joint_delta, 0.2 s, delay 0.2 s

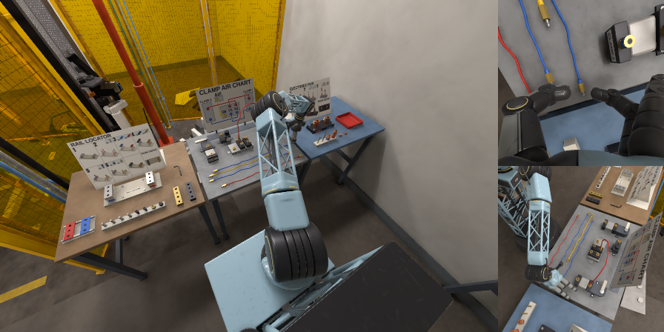R joints 21 74 -50 64 -114 -71 127, 709 -555 84, 13 16 -98, 92 -39 6, 32, tips 0 -29 158, 30 122 160, 0 27 160, -30 125 157. Torso joints 633. Camera 7 165 930, 56 -31 -77, -49 -87 0

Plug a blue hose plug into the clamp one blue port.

R456531461505467567484501t500500500i500504496m500499500r500499501
